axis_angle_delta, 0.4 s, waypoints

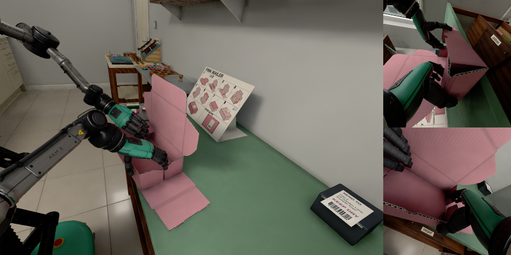R 462 -113 60, 10 -1 -100, 100 1 10, 85, tips 17 6 125, 21 103 124, 4 108 123, -12 107 121, -29 105 102. L 487 90 67, 68 0 -73, -17 97 -16, 69, tips 16 -5 124, 20 -85 125, 4 -93 125, -13 -85 122, -28 -88 109. Base. Camera 375 -544 457, 43 76 -49, 89 -44 9

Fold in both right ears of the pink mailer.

right position: 0.0 0.0 0.0; rotation: 0.16 -0.26 -0.95 0.1; gripper: 7.4; thumb: 0.3 1.2 0.1; index: 0.0 0.0 0.0; middle: 0.0 0.0 0.0; ring: 0.0 0.0 0.0
left position: 0.1 -0.5 0.1; rotation: 0.23 -0.37 -0.90 0.1; gripper: 9.2; thumb: -0.1 1.3 0.0; index: 0.1 -1.4 0.0; middle: 0.0 -0.7 0.0; ring: 0.0 -1.2 0.0; little: 0.0 -0.9 -0.2
base: 0.0 0.0 0.0
